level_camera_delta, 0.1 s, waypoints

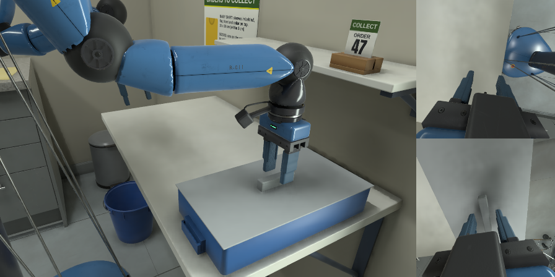R 152 328 519, 1 100 0, 49 -1 -87, 44. L -194 253 773, 22 97 -12, -90 16 -39, 50. Base. Camera 1257, 1 44 90, 100 -1 0

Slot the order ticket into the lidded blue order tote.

R501484500500499500500 L500500501 B501500500
